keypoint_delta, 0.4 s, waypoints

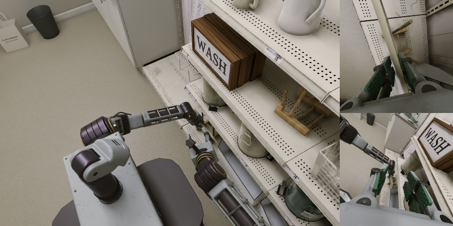R 17 846 491, -11 49 87, 94 -24 25, 50. L 44 1365 901, 33 92 20, 79 -38 48, 20. Camera 1596, -9 80 59, 99 11 0

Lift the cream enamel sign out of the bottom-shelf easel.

R500500500 L499500500486508491516493509
